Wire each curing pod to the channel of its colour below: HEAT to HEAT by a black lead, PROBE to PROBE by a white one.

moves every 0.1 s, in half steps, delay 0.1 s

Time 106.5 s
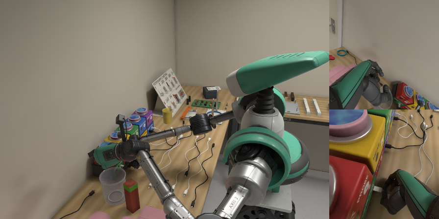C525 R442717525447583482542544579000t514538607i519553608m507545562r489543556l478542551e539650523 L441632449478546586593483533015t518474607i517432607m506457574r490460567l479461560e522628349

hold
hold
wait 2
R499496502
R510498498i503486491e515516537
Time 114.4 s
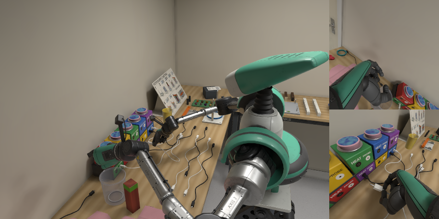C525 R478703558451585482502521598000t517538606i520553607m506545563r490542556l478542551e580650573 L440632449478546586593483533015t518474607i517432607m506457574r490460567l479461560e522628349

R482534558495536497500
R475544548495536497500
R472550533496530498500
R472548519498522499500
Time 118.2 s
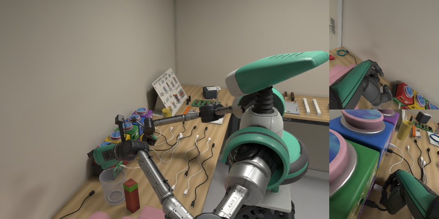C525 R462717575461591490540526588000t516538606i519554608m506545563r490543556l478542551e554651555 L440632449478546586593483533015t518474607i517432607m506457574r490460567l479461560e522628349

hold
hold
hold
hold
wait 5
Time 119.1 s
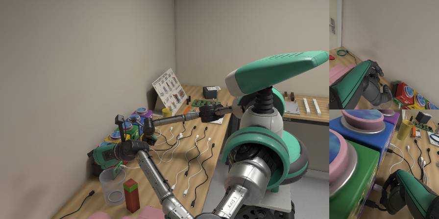C525 R462717575461591490540526588000t516538606i519554608m506545562r490543556l478542551e554651555 L440632449478546586593483533015t518474607i517432607m506457574r490460567l479461560e522628349

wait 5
R495498502
R491496504
R487496504
R483496503
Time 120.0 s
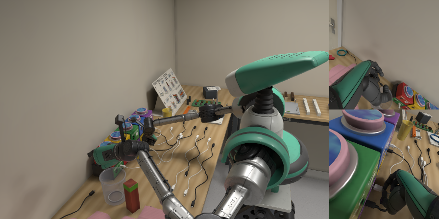C525 R462717575461591490540526588000t516538606i519554608m506545562r490543556l478542551e554651554 L440632449478546586593483533015t518474607i517432607m506457574r490460567l479461560e522628349

R480496503
R479496505
hold
hold
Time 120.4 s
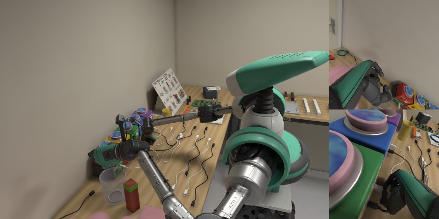C525 R461717576461592490540526588000t515538606i519554608m506545562r490543556l478542551e552650552 L441632449478546586593483533015t518474607i517432607m506457574r490460567l479461560e522628349

hold
hold
hold
R498498499
R508498497t504513493
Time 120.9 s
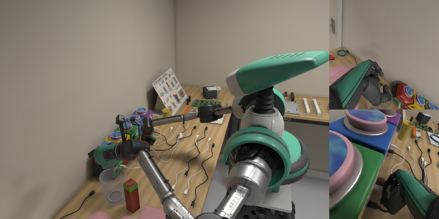C525 R461717576461592491540526588000t515538606i519554608m506545562r490543556l478542551e552650552 L441632449478546586593483533015t518474607i517432607m506457574r490460567l479461560e522628349

Rt503508495i502492494m500500502r500499502l500499501
R504498500t502504498i501498498m500498506r500498506l500499503
R507488499t501494501i499508500m500499508r500499506l501498507
R513476500t500489501i498512499m500501507r500499504
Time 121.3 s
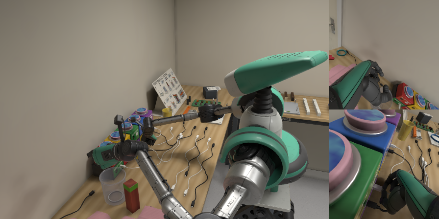C525 R461717575460591490539526588000t517538606i520554608m506544565r490541558l478541552e554651554 L440632449478546586593483533015t518474607i517432607m506457574r490460567l479461560e522628349

R523464498501490503500t500489502i498512500m500500506r500500502
R536458496503480504500t500494500i499505500r500500502l500500502
R545456487503472504500t500499499r500500502l500500502
R549460478503466504500t500497499i500502500m500500501r500500502e570488556
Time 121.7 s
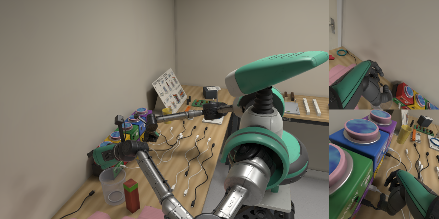C525 R466710575460591489533526591012t518528607i518566608m506544573r490541563l479539558e562651562 L440632449478546586593483533015t518474607i517432607m506457574r490460567l479461560e522628349

R551468470504464505500e573486551
R553478462504464505500r500499501e570488543
R553486457504464505500r500499501
R550492454504464505500
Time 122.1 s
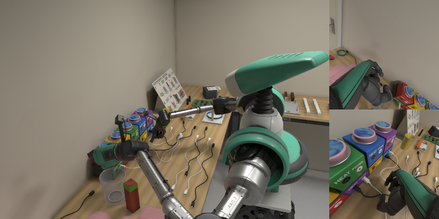C525 R477703568460590481508523597015t518525606i518568608m506544574r490541565l478539560e577648573 L440632449478546586593483533015t518474607i517432607m506457574r490460567l479461560e522628349

R549496453504464506500
R549500453504464506500
R549500453504464505500
R549500453504464505500
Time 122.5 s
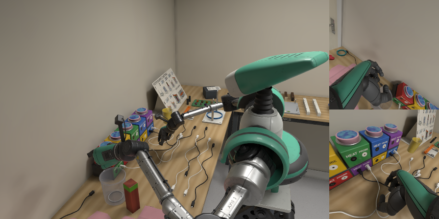C525 R488702558462589474481520596016t518525606i518568608m506544574r490540566l478539560e590646578 L440632449478546586593483533015t518474607i517432607m506457574r490460567l479461560e522629349

R547500452504464505500
R547502452504464505500
R547502452504464506500
R549500453504464506500
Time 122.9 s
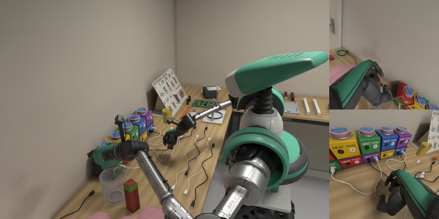C525 R499702548467589468455515588016t518525606i518568608m506544574r490540566l478539560e601643581 L440632449478546586593483533015t518474607i517432607m506457574r490460567l479461560e522629349

R549500453504464505500
R547500452504464505500
R547504452504464505500
R547510452504464505500
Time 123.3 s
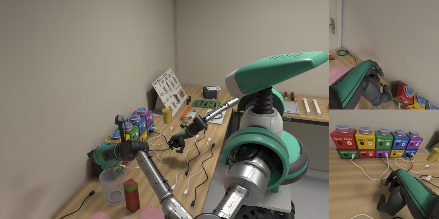C525 R510701537472588463433510573016t518525606i518568608m506544574r490540566l478539560e610638582 L440632449478546586593483533015t518474607i517432607m506457574r490460567l479461560e522629349

R544516453504464506500
R542526457504464506500
R536542465504464505500
R526552471504466505500
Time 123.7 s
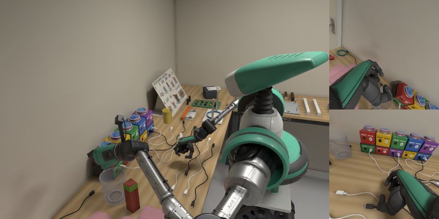C525 R520705527479589459415504553016t518525606i518568608m506544574r490540566l478539560e616635582 L440632449478546586593483533015t518474607i517432607m506457574r490460567l479461560e522629349

R515556483503472504500
R508554493501480503500e490514497
R501542498501490503500e487512498
R500528500
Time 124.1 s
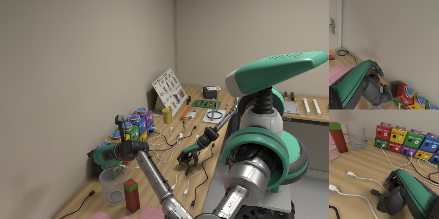C525 R524717523485589457406501534016t518525606i518568608m506544574r490540566l478539560e616638581 L440632449478546586593483533015t518474607i517432607m506457574r490460567l479461560e522628349

hold
hold
R499498502
R499500502
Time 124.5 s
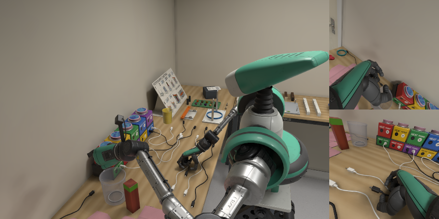C525 R524720523485589457406500533016t518525606i518568608m506544574r490540566l478539560e615639581 L440632449478546586593483533015t518474607i517432607m506457574r490460567l479461560e522628349

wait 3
R498506495t500505500i500495500
R496512491
R497516492
R498514495t500502500i500498500
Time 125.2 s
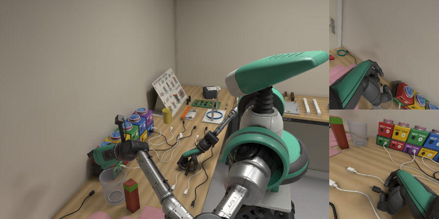C525 R524722522485589457406500533011t518528606i518565608m506544574r490540566l478539560e614641581 L440632449478546586593483533015t518474607i517432607m506457574r490460567l479461560e522628349

R499510497t499498500
R500506500t500502498i501495498m500500498r500501499l500500499
Rt500507497i502490496m500500497r500500497l501500497
Rt500510496i502488494m500500497r500500497
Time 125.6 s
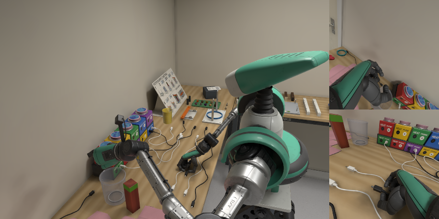C525 R523724521485589457406500533008t518530605i518562607m506544574r490540566l478539560e613642580 L440632449478546586593483533015t518474607i517432607m506457574r490460567l479461560e522628349

Rt499499502i499504502m500500502r500500501l500500501
Ri499504504l500500502
Rt500499502i500499502m500500502l500500501
Rt501505498i502492497m500500497r500501498l500500498
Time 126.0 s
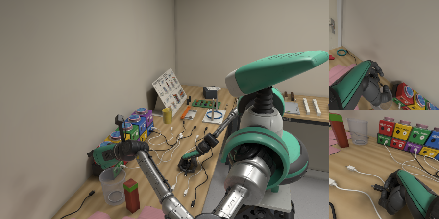C525 R523724521485589457406500533001t518535604i518558606m506544574r490540565l479539559e613642580 L440632449478546586593483533015t518474607i517432607m506457574r490460567l479461560e522628349

Rt501511495i502488493r500500497l501500497
Rt501511495i502489494m500500497r500500497
Rt500509497i501491496m500500497r500500497l501501498
Rt501510496i502490496m500500497r500500497l501500498
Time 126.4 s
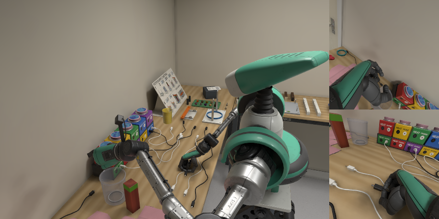C525 R523724521485589457406500533000t518537604i519554605m506544571r490540563l479539557e613643580 L440632449478546586593483533015t518474607i517432607m506457574r490460567l479461560e522628349

R500502500i502490495m500500497l500500498
Rt501511494i502489494m500500497r500500497l500500498
R500500500m500500497l500500498
R500482500500502500500m500500497r500501497l500501498
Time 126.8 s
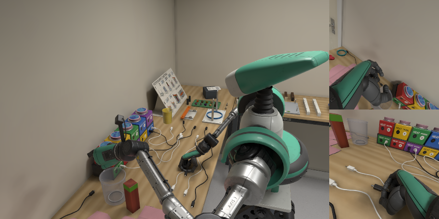C525 R523724521485589457406500533000t518537605i519553606m507544567r490540560l479540554e613642580 L440632449478546586593483533015t518474607i517432607m506457574r490460567l479461560e522628349

R500458500498506499500t501512494m500500497l500501498
R497438505496516498500
R495430515495528497500i501489494m500501499r499501499l500501499
R486432527495536497500
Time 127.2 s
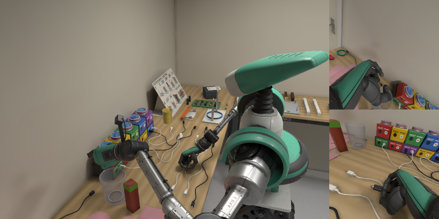C525 R523716522483589457408501539000t518537605i520553607m507544563r490541557l479541552e615639581 L440632449478546586593483533015t518474607i517432607m506457574r490460567l479461560e522628349

R476440537495538497500
R469456552495536497500t502513493r500501499
R463472560492536498500
R461486563492536498500
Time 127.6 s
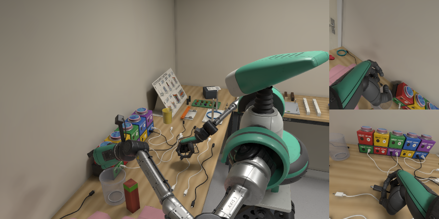C525 R518704530474588459421505562000t518537606i520552607m507545563r490542556l478541551e616635582 L440632449478546586593483533015t518474607i517432607m506457574r490460567l479461560e522628349

R460494565495536497500i502488493
R460498565495536497500
R461498563495536497500
R460498565495538497500
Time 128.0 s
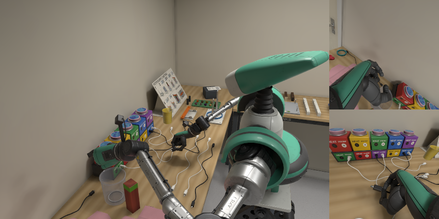C525 R509702544465586463441510580000t517537606i519552607m507545563r490543556l478541551e612637582 L440632449478546586593483533015t518474607i517432607m506457574r490460567l479461560e522628349

R460500565495538497500e466512501
R459498562495536497500
R459498562495536497500
R460498565495536497500
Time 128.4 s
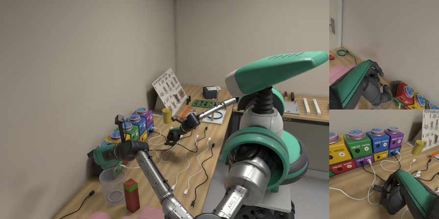C525 R500702558458586470465515593000t517537606i519552607m507545563r490543556l478541551e605640582 L440632449478546586593483533015t518474607i517432607m506457574r490460567l479461560e522628349

R460500565495536497500
R459504562494538499500
R458510560495538497500
R456518556495536497500
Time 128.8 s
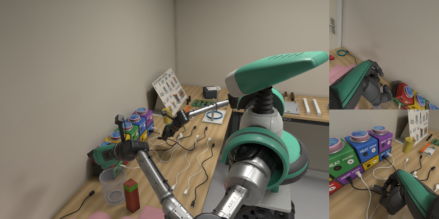C525 R490702572452585478492520598000t517537606i519552607m507545563r490543556l478541551e596644580 L440632449478546586593483533015t518474607i517432607m506457574r490460567l479461560e522628349

R453526552495536497500
R454536546495538497500
R457546536496536498500e430522466
R463550524496528498500
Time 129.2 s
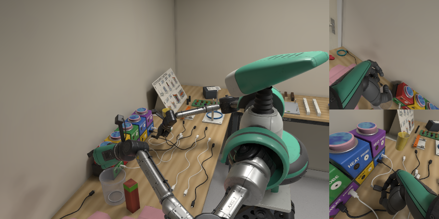C525 R480708584450586488519525595000t517537606i519552607m507545563r490543556l478541551e583650575 L440632449478546586593483533015t518474607i517432607m506457574r490460567l479461560e522628349

R469548516498520499500
R479538510500510500500
R488524505
R496510503
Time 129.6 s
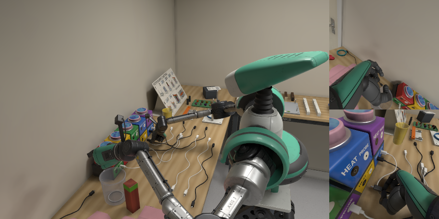C525 R473718588450586494534526590000t517537606i519552607m507545563r490543556l478541551e572654568 L440632449478546586593483533015t518474607i517432607m506457574r490460567l479461560e522628349

hold
R500500500
hold
hold
hold
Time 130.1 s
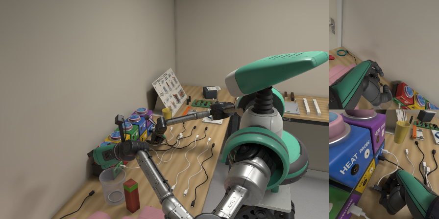C525 R473720588450586494534526590000t517537606i519552607m507545563r490543556l478541551e571654567 L440632449478546586593483533015t518474607i517432607m506457574r490460567l479461560e522628349

R494496504498506499500
R487494504498512499500
R485494503498512499500
R487496503498510499500
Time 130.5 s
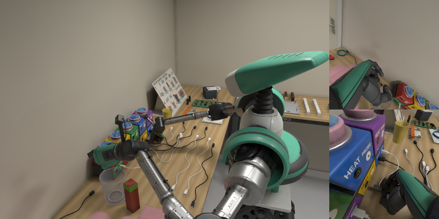C525 R471719589450586496539527588000t517537606i519552607m507545563r490543556l478541551e569654566 L440632449478546586593483533015t518474607i517432607m506457574r490460567l479461560e522628349

R493496501
hold
hold
R496502503
R491504504
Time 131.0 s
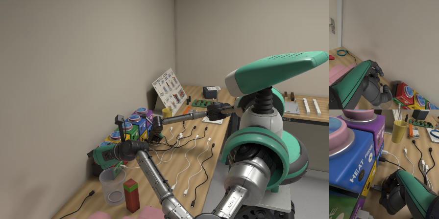C525 R470719589450586497542527587000t517537606i519552607m507545563r490543556l478541551e566654564 L440632449478546586593483533015t518474607i517432607m506457574r490460567l479461560e522628349

R489502503
R489498503
R492490503
R492484503
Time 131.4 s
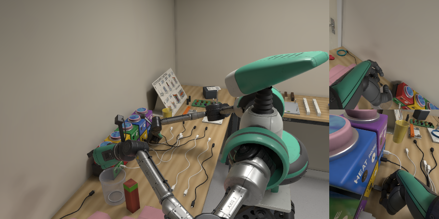C525 R468719590450587497542527587000t517537606i519552607m507545563r490543556l478541551e564654562 L440632449478546586593483533015t518474607i517432607m506457574r490460567l479461560e522628349

R492486503
R492492503
R492496503
hold
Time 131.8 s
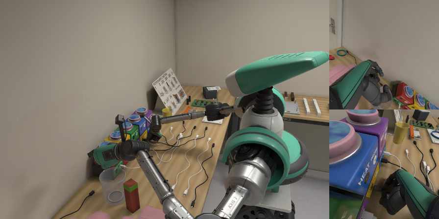C525 R467718590450587497542527587000t517537606i519553608m507545563r490543556l478541551e563653562 L440632449478546586593483533015t518474607i517432607m506457574r490460567l479461560e522628349

hold
R489496503
R487496504
R482494504
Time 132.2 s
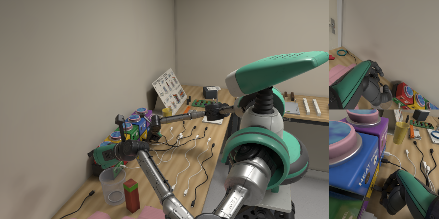C525 R467718590450587497542527587000t516537606i519553608m507545563r490543556l478541551e563653562 L440632449478546586593483533015t518474607i517432607m506457574r490460567l479461560e522628349

R479494505
hold
hold
hold
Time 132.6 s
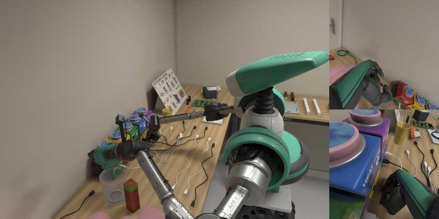C525 R466718591450587497542527586000t516537606i519553608m507545563r490543556l478541551e561653561 L441632449478546586593483533015t518474607i517432607m506457574r490460567l479461560e522628349

hold
hold
R497498501
R507500499
Rt502509495i501493495m500500502r500500502l500500501
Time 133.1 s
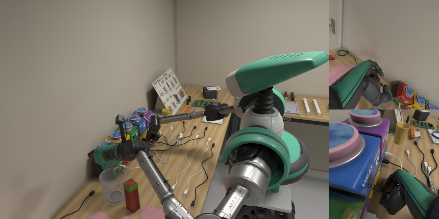C525 R466717591450586497542527587000t516537606i519553608m507545563r490543556l478541551e562653561 L440632449478546586593483533015t518474607i517432607m506457574r490460567l479461560e522628349

R503498499t501504498i500499498m500500504r500498506l501499503
R506488501t501495501i499509500m500499509l501498507
R513476500500498500500t501491502i499513500r500498507l500499504
R527462496502490501500t500489502i498513500e540486536
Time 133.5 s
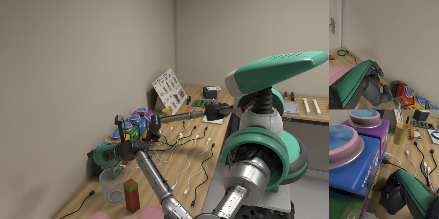C525 R467716591450586497542527587000t517535606i518557607m507544570r490541562l479540556e563653562 L440632449478546586593483533015t518474607i517432607m506457574r490460567l479461560e522628349

R538448488504482502500t500494500i499506500m500500502r500500502l500500502e559480548
R544446471504472502500t500499499i500501500m500500502r500500502
R543454450505466503500t500498499i500501500
R540468435505464503500i500502500r500500501l500500501
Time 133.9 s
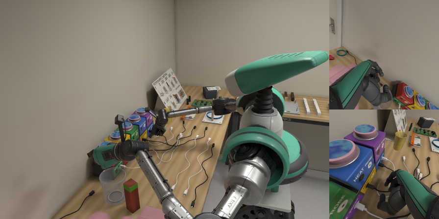C525 R475706586450586491527525593012t517528607i517566608m507543573r490540565l478540558e575650571 L440632449478546586593483533015t518474607i517432607m506457574r490460567l479461560e522628349

R534480425506464501500
R530492419506462501500
R527498417505462503500
R526500419505464503500l501499501
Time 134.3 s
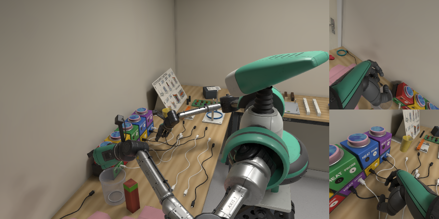C525 R483702570452586482501521598015t517526607i517568608m507544574r490540566l478540559e586648576 L440632449478546586593483533015t518474607i517432607m506457574r490460567l479461560e522628349

R526500419505464503500e522492509
R524500418505464503500
R524500418505462503500
R524500418505462503500
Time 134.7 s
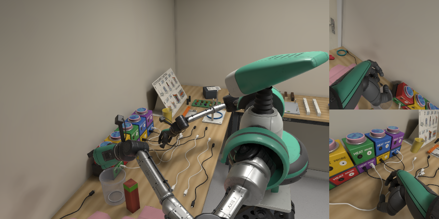C525 R488702552456586474474516595016t517525607i517568608m507544574r490540566l479539560e591647578 L440632449478546586593483533015t518474607i517432607m506457574r490460567l479461560e522629349

R524500418505464503500
R526500419506464501500
R524500418505464503500
R524500418505464503500e498502499
